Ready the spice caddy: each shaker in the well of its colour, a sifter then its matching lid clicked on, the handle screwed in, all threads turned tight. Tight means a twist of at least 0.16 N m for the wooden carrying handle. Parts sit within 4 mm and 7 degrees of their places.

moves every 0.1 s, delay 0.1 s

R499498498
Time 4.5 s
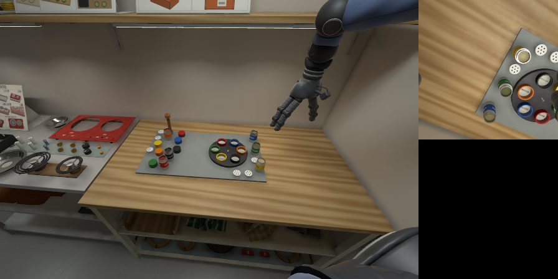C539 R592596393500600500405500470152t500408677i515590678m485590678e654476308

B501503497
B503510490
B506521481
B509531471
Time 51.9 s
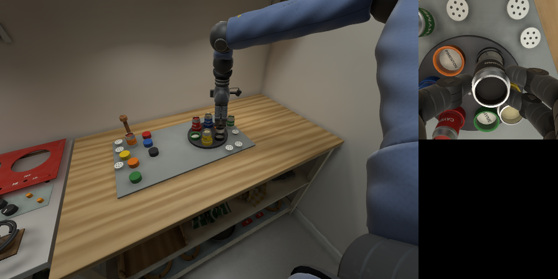C539 R517614417500600500496500400033t500472675i515529677m485528677e608498365

hold
hold
hold
R499502498
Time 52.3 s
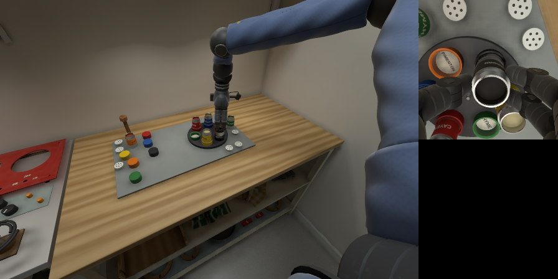C539 R517616418500600500496500400033t500472675i515529677m485528677e608499366

R499505498
R499507498
R499506499
R499507498
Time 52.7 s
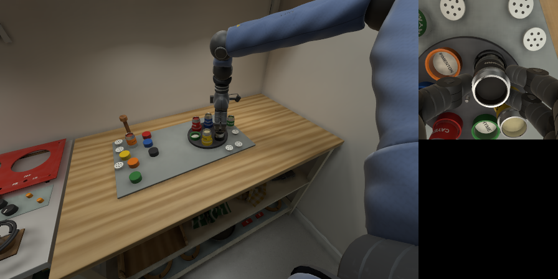C539 R517619417500600500496500400033t500472675i515529677m485528677e607500367

R499509498
R500508499
R500506499
hold
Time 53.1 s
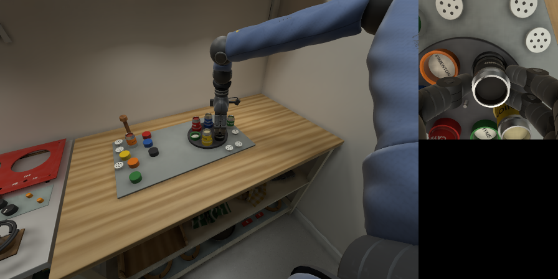C539 R517623417500600500496500400033t500472675i515529677m485528677e607502368

hold
Rt500516495i500486496m500487496
R499498499t500506499i500495499m500495499
R499497499t500499500i500501500m500501500
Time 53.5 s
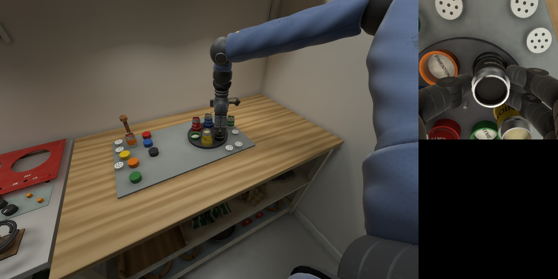C539 R517623417500600500496500400034t500472675i515529677m485528677e607503368

R499495498t500498500i500502500m500502500
R499488498t500497499i500503500m500503500
R501479500t500497500i500504500m500504500
R505471509t500486500i500512500m500513500e500487494
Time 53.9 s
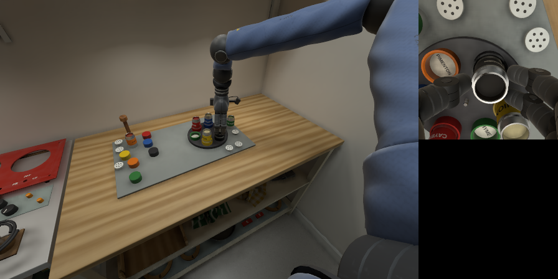C539 R517619417500600500496500400041t500468675i515532677m485531677e608501366

R511468519t500486501i500512501m500513501
R517477530
R522490539
R524499544i500502500m500502500
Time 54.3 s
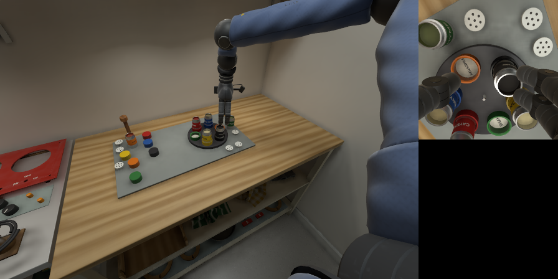C539 R523610430500600500496500400066t500455676i515543678m485543678e608498365

R524502543e491505506
R521506535
R515510526
R509513515
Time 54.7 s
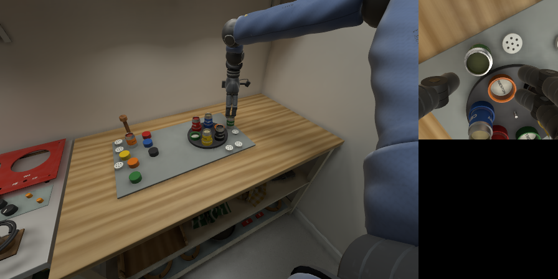C539 R532612445500600499496499400067t500454676i515544678m485544678e605500367

R504512506
R501507501
R500502499
hold
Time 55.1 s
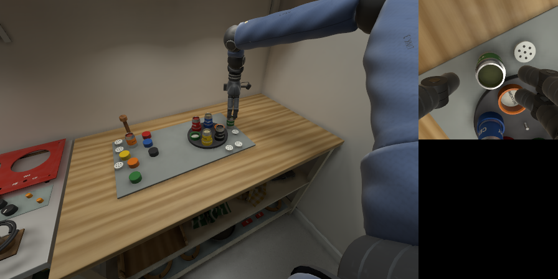C539 R533616447500600500496500400067t500454676i515544678m485544678e605502368

hold
R499506498t500504500i500496500m500496500
R500515499t500512500i500488500m500488500
R500520499i500488500m500488500
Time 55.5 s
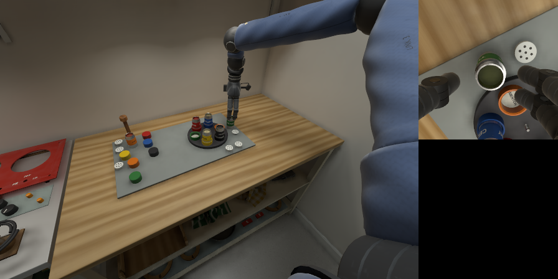C539 R533620447500600500496500400060t500458676i515541678m485541678e605504369

R499519499t500512500i500488500m500488500
R499514498t500501500i500499500m500499500
R499508498t500507499i500494499m500495499
Rt500514496i500488497m500489497
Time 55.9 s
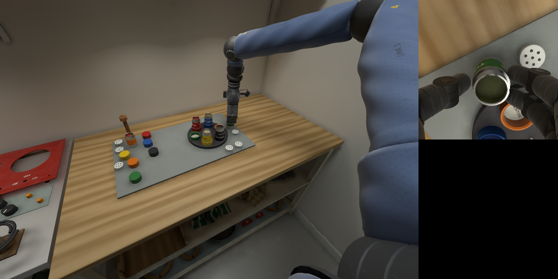C539 R533627447500600500496500400039t500469676i515531678m485531678e605507370

R499500498t500524492i500480494m500481494
Rt500522492i500481494m500482495
Rt500523492i500480494m500482495
Rt500517495i500485496m500486497
Rt500515495i500486496m500488497
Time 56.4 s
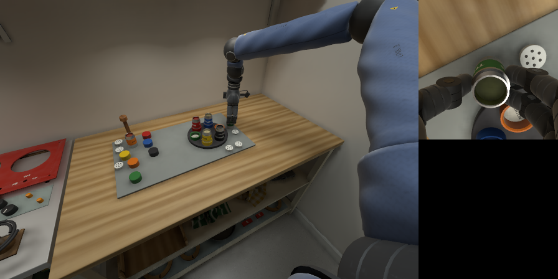C539 R533627447500600500496500400034t500472676i515528678m485528677e605507370

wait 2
R500489499
R499478499500502500500e496490498
R495463496500507500500t500517494
R488457492500512499500t500516495
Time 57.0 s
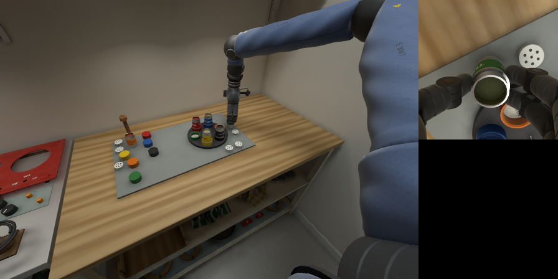C539 R533619446500600500491500400034t500472676i515528678m485528677e605503368

R476465485500515499500t500518494i500485496m500486496
R463478479500516500500t500521493i500483495m500484496
R455492474499517500500t500523491i500481494m500483494e481499506
R453500472499517500500e478502508
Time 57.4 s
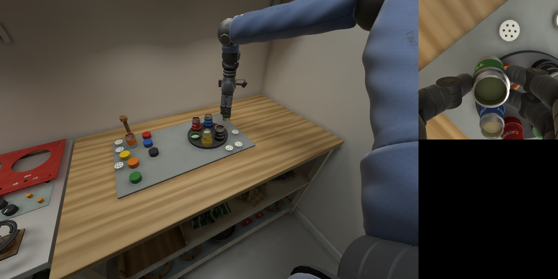C539 R520609439500600500469500405033t500472676i515528678m485528678e601500369

R453503471500516500500m500482494e478505510
R453503471500516500500e478506510
R454502472500516500500e476506510
R455503472499516500500e475507510
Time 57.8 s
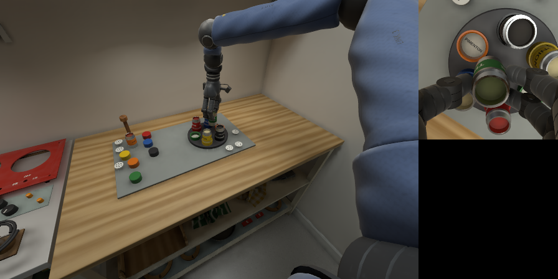C539 R503611429501600501450501413033t500472675i515528678m485527677e591500372

R459504475499514501500e476503507
R466506479500512501500e476494503
R478507486500508501500e482496502
R487506491
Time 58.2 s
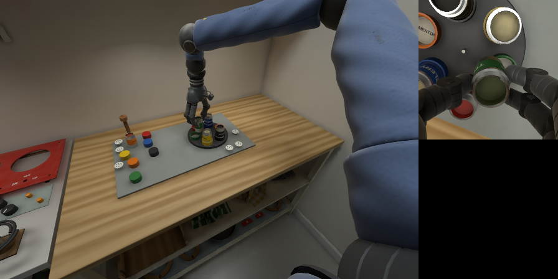C539 R487614420501600501434501425033t500472675i515528678m485527677e581498374

R496505496
R499501498500500500500
hold
hold
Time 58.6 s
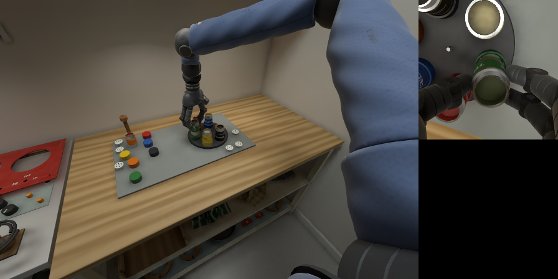C539 R486616418500600500433500426033t500472675i515528678m485527677e580499374

R498501498
R498505498
R498508499
R499508499
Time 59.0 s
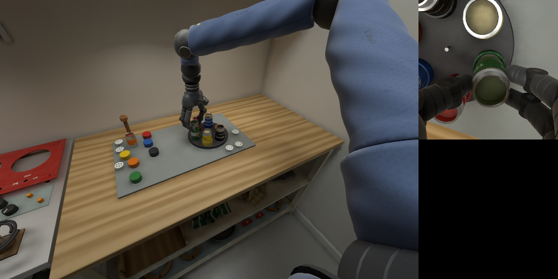C539 R485618418500600500433500426033t500472675i515528678m485527677e580501375

R499508499
R499508499
R499507499
R500505498
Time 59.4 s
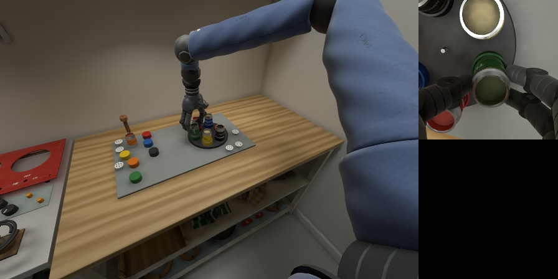C539 R485622418500600500433500426033t500472675i515528678m485527677e580503376

R500503498
hold
hold
R499499499t500511497i500490498m500491498
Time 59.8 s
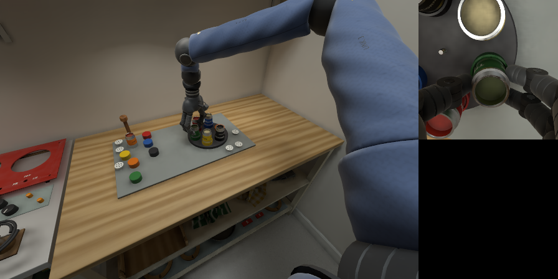C539 R485623418500600500433500426033t500472675i515529678m485527677e580504376

R499498499t500500501i500499500m500499500
R499497499t500499500i500501500m500501500
R500495498t500498500i500503500m500503500
R499487498t500497499i500504500m500504500e500493497
R496477498t500492500i500508500m500509500
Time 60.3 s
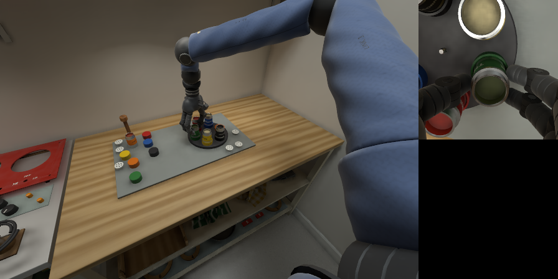C539 R485621418500600500433500426039t500469676i515532678m485530678e580502375

R483469497500501500500t500485500i500513500m500514500
R469469494
R454480492500501500500e461493502
R446493491500502500500e453499504
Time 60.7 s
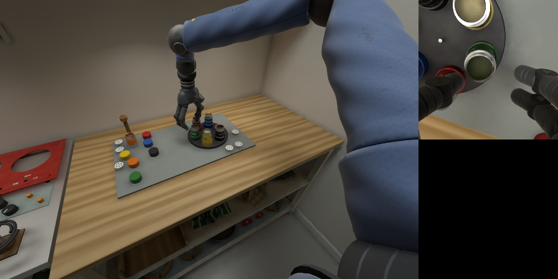C539 R477611417500600500432500426064t500456676i515543678m485542678e571497374

R442501490e448504505
R442502490500502500500
R444501490
R444501490501502500500
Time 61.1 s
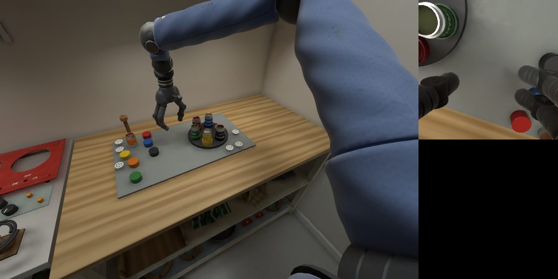C539 R453611413500600500430500428067t500454676i515544678m485544678e550498375

R444502490501502500500e448509498
R442503490500502501500e446509496
R443502490500502501500e447510494
R444502490e447512492
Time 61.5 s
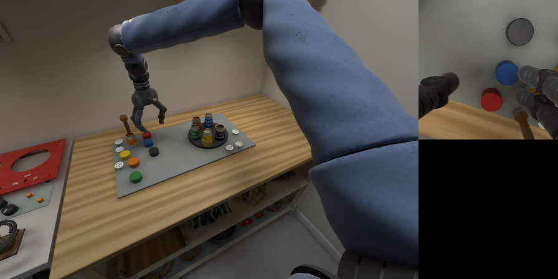C539 R427613409501600499428500431067t500454676i515544678m485544678e527501373

R450504491501502500500e451513491
R458505492e458513492
R470507494501501501500e471512495
R483508496
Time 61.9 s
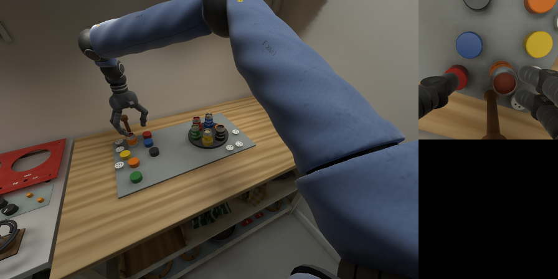C539 R411615407501600500427500432067t500454676i515544678m485544678e511505369

R493505498
R498501499
hold
hold
